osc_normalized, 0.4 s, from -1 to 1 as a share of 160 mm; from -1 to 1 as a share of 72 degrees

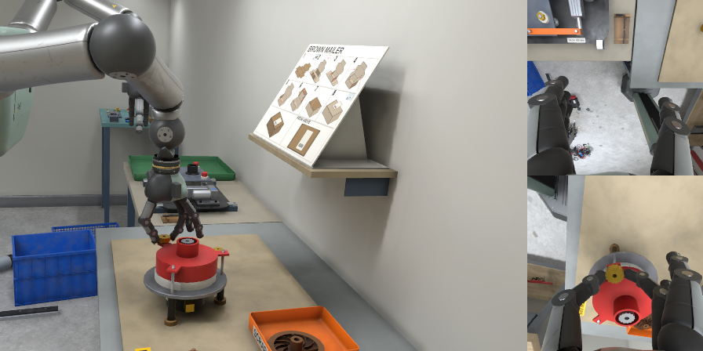R 451 -171 154, 1 0 -100, 91 41 1, 25, tips 0 -22 145, 23 79 145, 0 20 146, -23 78 145. L 398 392 312, 0 0 -100, 0 -100 0, 126, tips 0 76 145, 23 -74 147, 0 -74 147, -23 -74 147. Base. Camera 372 -1280 572, 25 94 -23, 97 -24 8

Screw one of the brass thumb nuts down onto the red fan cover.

[-0.005, 0.005, 0.004, -0.008, 0.001, 0.682, 0.55, 0.000, -0.015, -0.006, 0.000, 0.029, -0.019, 0.000, 0.007, 0.000, 0.000, 0.037, -0.018, 0.001, -0.003, 0.000, 0.000, 0.000, 0.000, -1.00, 0.000, 0.000, 0.000, 0.000, 0.000, 0.000, 0.000, 0.000, 0.000, 0.000, 0.000, 0.000, 0.000, 0.000, 0.000]
